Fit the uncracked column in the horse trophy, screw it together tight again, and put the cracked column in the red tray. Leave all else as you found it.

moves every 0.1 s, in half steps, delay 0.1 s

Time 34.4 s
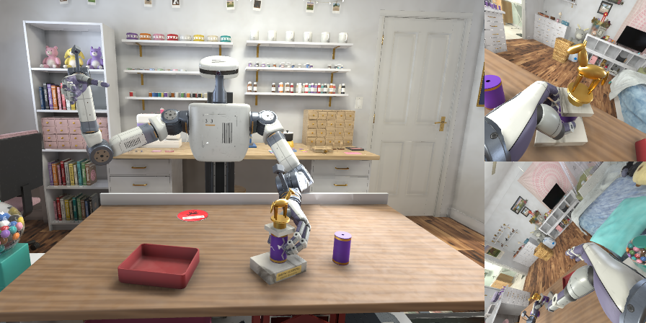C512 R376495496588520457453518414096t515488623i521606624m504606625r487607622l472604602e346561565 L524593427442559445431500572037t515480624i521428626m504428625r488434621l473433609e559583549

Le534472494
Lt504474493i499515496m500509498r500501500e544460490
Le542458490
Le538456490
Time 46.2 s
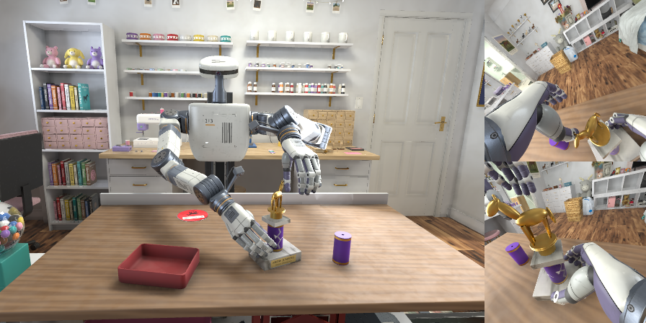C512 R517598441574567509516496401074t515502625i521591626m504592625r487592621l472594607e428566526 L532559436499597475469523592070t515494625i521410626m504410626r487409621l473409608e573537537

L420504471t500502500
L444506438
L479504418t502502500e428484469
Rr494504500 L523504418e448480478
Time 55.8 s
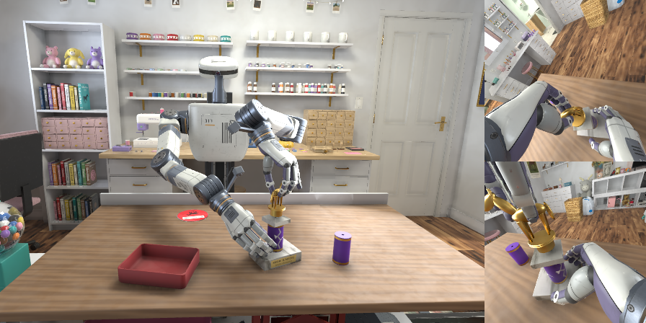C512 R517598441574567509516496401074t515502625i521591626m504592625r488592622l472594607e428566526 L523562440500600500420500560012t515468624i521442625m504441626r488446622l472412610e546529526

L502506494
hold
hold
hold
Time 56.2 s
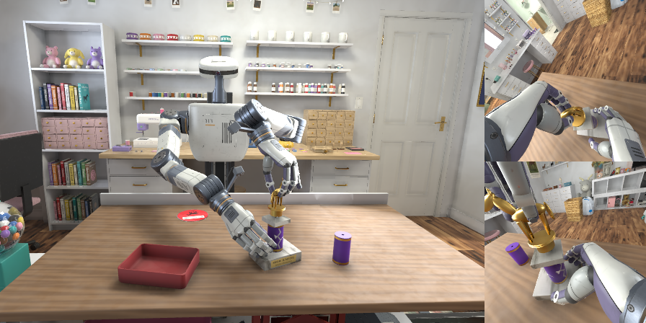C512 R517598441574567509516496401074t515502625i521591626m504592625r488592622l472594607e428566526 L523562440500600500420500560012t515468624i521442625m504441626r488446622l472412610e545529526

Rr493505500 L502482494
L504462500t502483494m500507496
L522468528500502500500
L544498560502504498500
L565532584502506498500e632530541
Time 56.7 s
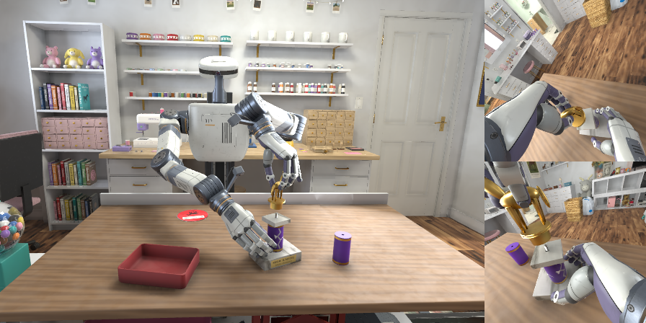C512 R517598441574566509516496401074t515502625i521591626m504592625r488592622l472594607e428566526 L523557442500600500420500560012t515468624i521442625m504441625r488446622l472412610e547527526

L569548590502506500500
L565566590502508500500
L559576584504508500500
L557588578504508498500
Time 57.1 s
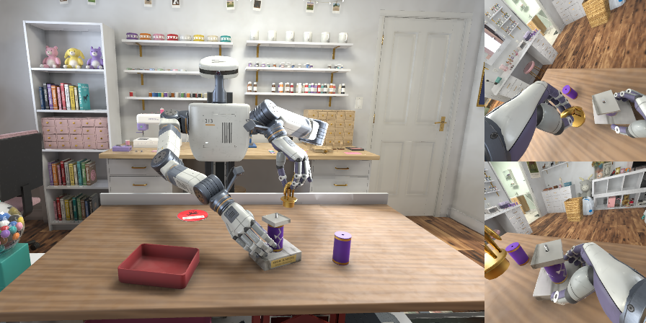C512 R517598441574567509516496401074t515502625i521591626m504592625r487592622l472594607e428566526 L535564458501600499423501564012t515468624i521442625m504441625r488446622l472412610e570534535

Rr493504500 L553594572504506498500
L546598564502506500500
L538594552502504500500e552534554
L524586530502504500500e530528536
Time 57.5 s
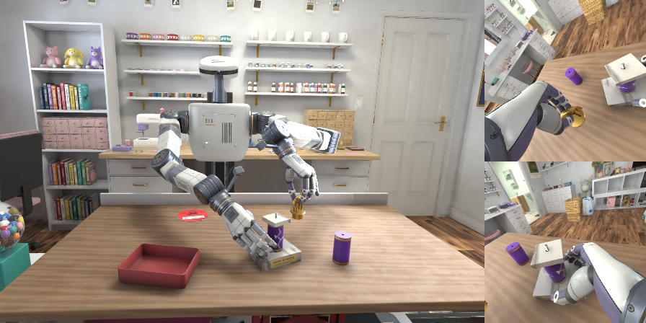C512 R517598441574567509516496401074t515502625i521591626m504592625r487592621l472594607e428566526 L545580473502600500426501567012t515468624i521442625m504441625r488446622l472412610e585543547

L512572510e512522518
L502554498e500518506
L502534496
Rr494504501 L500516496
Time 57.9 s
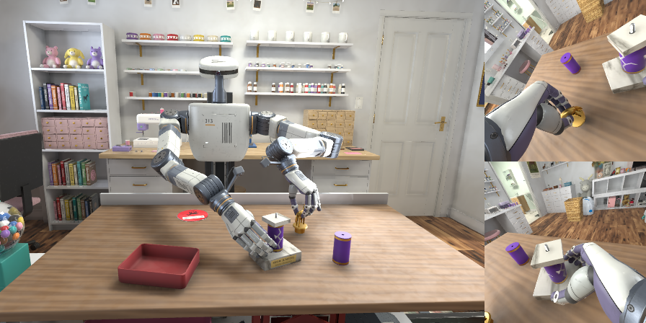C512 R517598441574567509516496401074t515502625i521591626m504592625r487592621l472594607e428566526 L548594478502600501427501568012t515468624i521442625m504441625r488446622l472412610e589548552

hold
hold
Lt501487496i500508497m500505498
Lt500496499i500503499m500502499
Lt500501500i500499500m500499500r500499500
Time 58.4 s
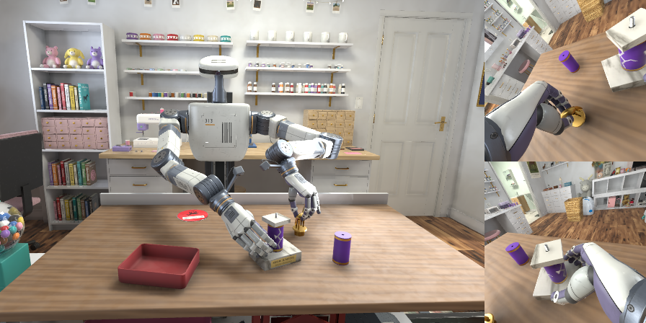C512 R517598441574567509516496401074t515502625i521591626m504592625r487592622l472594607e428566527 L548595478502600501427501568012t515468624i521442625m504441625r488446622l472412610e589549552

Lt500503500i500497500m500497500r500496500l500497499
Lt500504500i500495500m500495500l500496499
Lr500495500l500498499
Lt500502500i500494500m500495500r500496500l500502501
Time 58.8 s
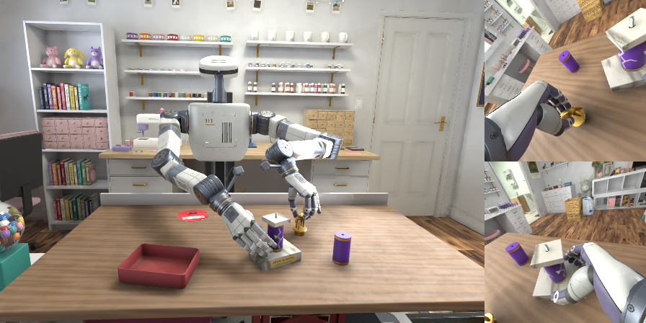C512 R517598441574567509516496401074t515502625i521591626m504592625r487592622l472594607e428566527 L548595478502600501427501568018t515471624i521439625m504439625r488444621l472409609e589549552

Lm500496500r500491500l501504501
Lr500491500l500504501
Ll500504500
Ll500506500
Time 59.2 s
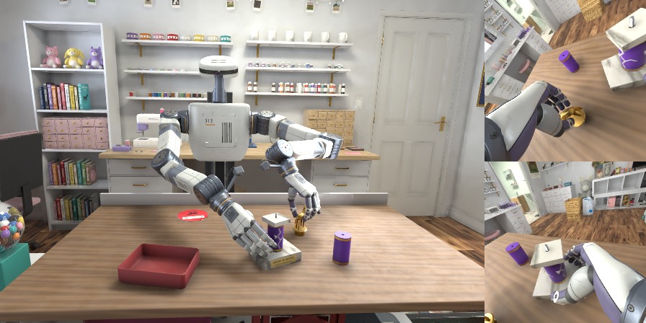C512 R517598441574567509516496401074t515502625i521591626m504592625r487592622l472594607e428566527 L548595478502600501427501568025t515473624i521433625m504433625r488435621l472413610e589549552

Ll500509500
Rr494504500 Ll500508500
Ll500511500
hold
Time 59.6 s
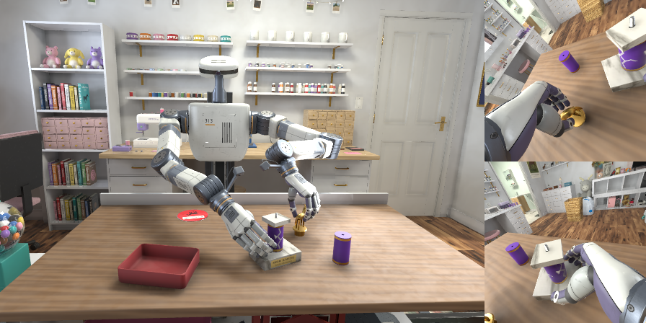C512 R517598441574567509516496401074t515502625i521591626m504592625r487592622l472594607e428566527 L548595478502600501427501568026t515473624i521433625m504433625r488432621l472422610e589549552

L502486496t500513500i500487500m500487500r500488500l501493500
Rr494503501 L502456496t500525500i500475500m500476500r500475500l499478498
L494428484i500477500l500479498
L480416464500504500500t500515500m500486500
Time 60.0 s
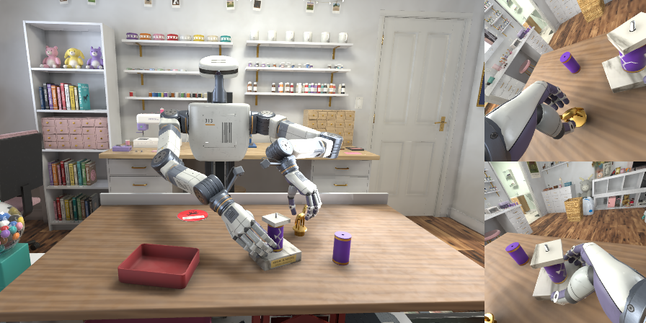C512 R517598441574567509516496401074t515502625i521591626m504592625r487592621l472594607e428566527 L548592478502600501427501568047t515484624i521422626m504422625r488421622l472418610e589547552

L460428438502510502500l501497499
L445452414502516502500e440470442
L435472400500518502500e428472437
L433478394498518502500e418476437
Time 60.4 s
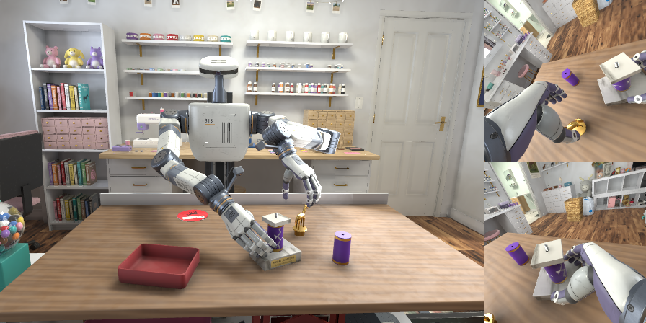C512 R517598441574567509516496401074t515502625i521591626m504592625r487592622l472594607e428566527 L542578469501600501431500572076t515499624i521408625m504408625r488407621l472406607e583542544

L433478394498516502500
L433478394500518502500
L441494406500516502500
L455520428498512502500
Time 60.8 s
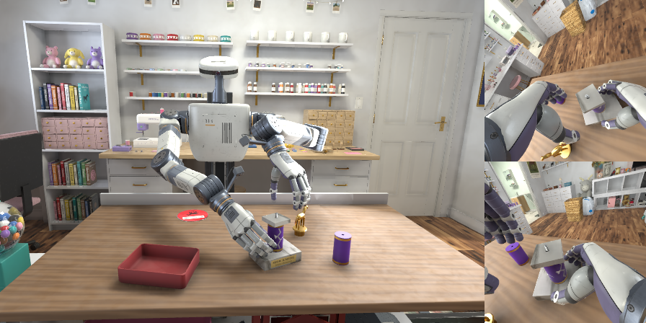C512 R517598441574567509516496401074t515502625i521591626m504592625r487592622l472594607e428566526 L529573450500600501440499580076t515499624i521408625m504408625r488407621l472406607e566537533

L474546454498506500500
L490562478
L498554490
hold
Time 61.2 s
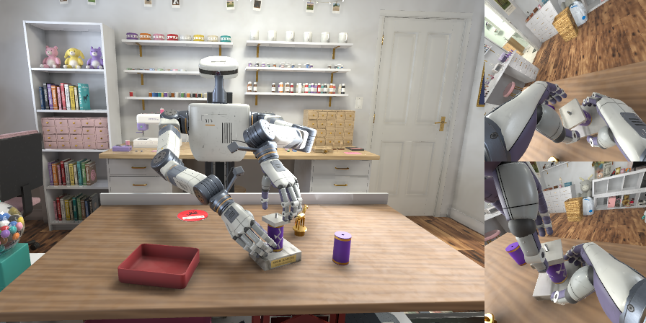C512 R517598441574566509516496401074t515502625i521591626m504592625r487592622l472594607e428566526 L522578440500600501444499583076t515499624i521408625m504408625r488407621l472406607e556539529

hold
hold
L504508494t500494500i500506500m500506500r500506500l500505502
L504510494t500488500i500512500m500512500r500512500l500511502
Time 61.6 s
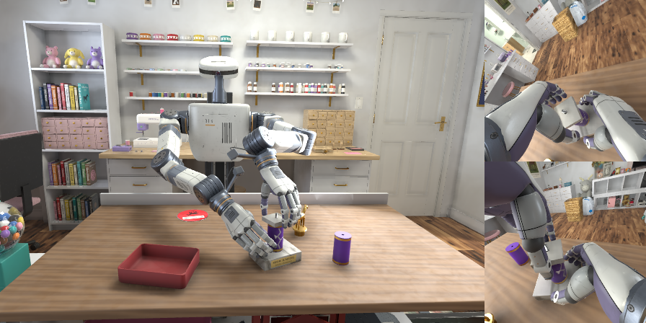C512 R517598441574567509516496401074t515502625i521591626m504592625r487592622l472594607e428566526 L522581440500600500444500583076t515499624i521408625m504408625r488407621l472406607e556541529

L504510494500500500500t500488500i500512500m500512500r500512500l500511501
Lt500489500i500512500m500512500r500512500l500511500
Lt500491500i500505500m500505500r500505500l500503500
Lt500498500i500501500m500500499r499500500l500504500
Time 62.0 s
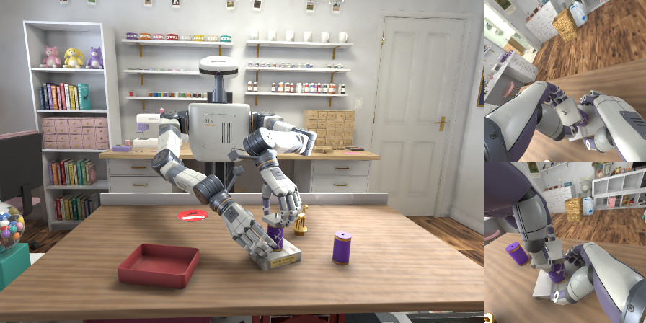C512 R517598441574567509516496401074t515502625i521591626m504592625r488592622l472594607e428566526 L522582440500600500444500583053t515488625i521420625m504420626r488421622l472420609e556541529

Rr494504500 Lt500490499i500504499m500501499r500501500
Lt500482498i499509499m500504499
Lt501481497i499510499m500505499
Lt501480497i500513499m500508499r500503500l500502500
Lt500480497l500503500
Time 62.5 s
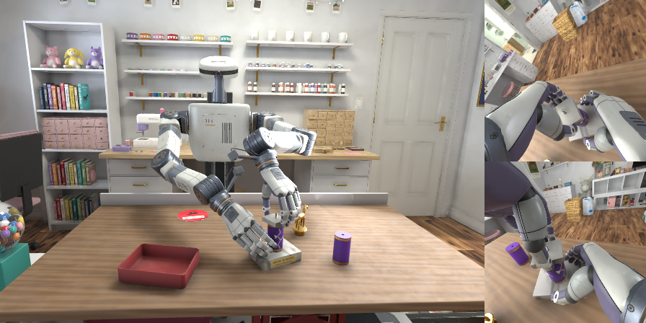C512 R517598441574567509516496401074t515502625i521591626m504592625r487592621l472594607e428566526 L522582440500600500444500583051t516486624i521420625m504420625r488420622l472423609e556541529

hold
hold
Rr494503501 L502486494
L502468496
L500450494e502468500
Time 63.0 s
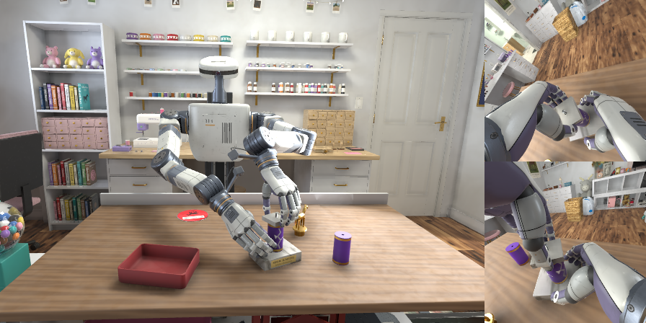C512 R517598441574566509516496401074t515502625i521591626m504592625r488592621l472594607e428566526 L522580440500600500444500583051t516487625i521421626m504421625r487421622l472426609e556541529

L504448500
L522452522
R498522500 L544460548
R500510500 L563472572
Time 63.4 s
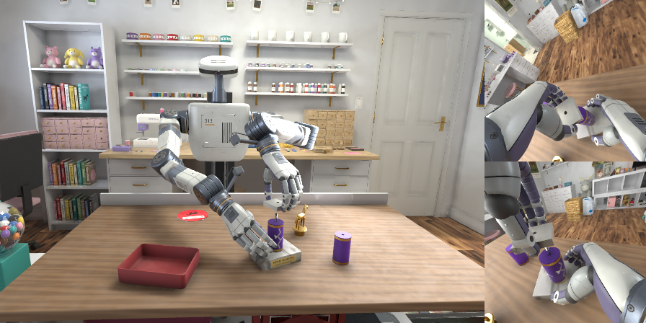C512 R517598441574566509516496401074t515502625i521591626m504592625r488592622l472594607e428566527 L524570443500600500444500583051t515487625i521421626m504421625r487421622l472426609e558536529

R498494500e486482490 L573482587
R484470498 L575490595e608502567
R472446492 L573492595
R476422490r501499500 L563488586
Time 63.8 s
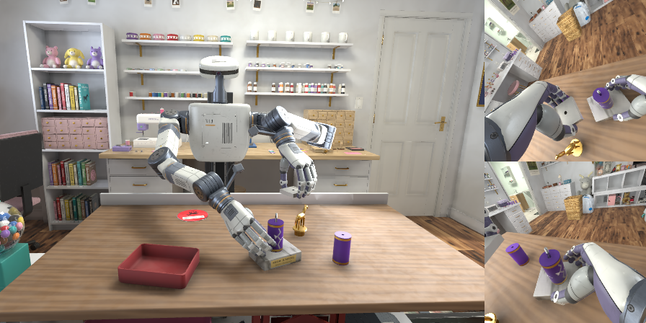C512 R516595441573567511516499401074t515502625i521591626m504592625r482595622l471593608e426563525 L538567459500600500444500583051t515487625i521421626m504421625r487421622l472426609e577536539

R490420488r504497499 L555488576502502500500
R500446490r505497499 L536494546
hold
hold
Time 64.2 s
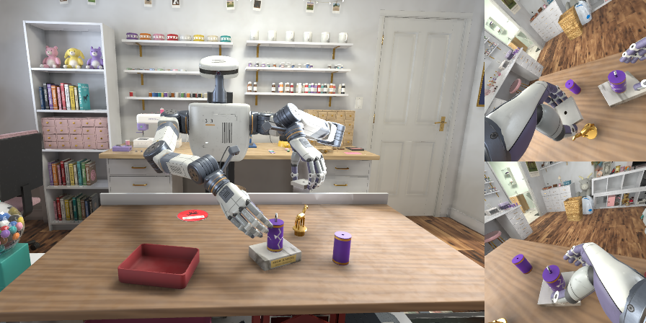C512 R514582439574567512516499401074t515502625i521591626m504592625r486592621l472593608e423557522 L547565471500600500445500583051t515487625i521421626m504421625r487421622l472426609e590536550

Rl501499500 Lt499479496i499512498m501507499r501503499
hold
hold
Rl500499501
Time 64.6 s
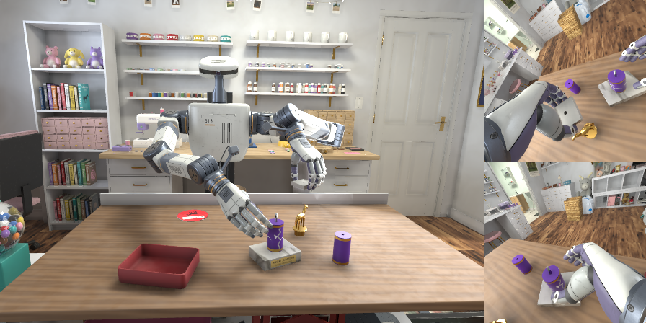C512 R513582439574567512516500401074t515502625i521591626m504592625r487592621l473592608e423557522 L547565471500600500445500584051t515487624i521421625m504421625r488421621l472426609e590536550

Rl500499501 L500498502
L500496504
Rl500501500
L500498502
